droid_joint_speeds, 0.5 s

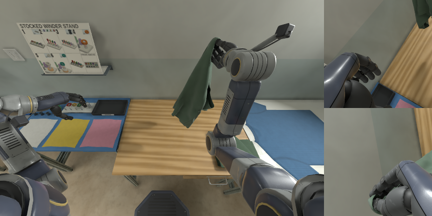R joints 4 53 -5 113 -3 -90 139, 603 -217 805, 92 35 20, 38 -61 -70, 0, tips 9 39 124, 21 50 125, 4 54 129, -13 47 122, -28 49 109. L joints 64 44 -18 96 71 -107 -43, 446 388 572, 21 -16 -96, -78 57 -26, 60, tips 15 -9 124, 21 -84 125, 4 -84 125, -13 -84 122, -28 -87 109. Torso joints 778. Base. Head 0 49. Camera 113 1 976, 66 0 -75, 0 -100 0

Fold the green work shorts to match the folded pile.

[-0.17, -0.01, 0.20, 0.00, -0.09, 0.01, -0.14, 1.00, 0.000, 0.000, 0.000, 0.000, 0.000, 0.000, 0.000, 0.000, 0.000, 0.000, 0.000, 0.000, 0.000, 0.000, 0.000, 0.00, 0.00, 0.00, 0.00, 0.00, 0.00, 0.00, 0.38, 0.000, 0.000, 0.000, 0.000, 0.000, 0.000, 0.000, 0.000, 0.000, 0.000, 0.000, 0.000, 0.000, 0.000, 0.000, 0.001, 0.000, 0.000, 0.000, 0.00, 0.00]
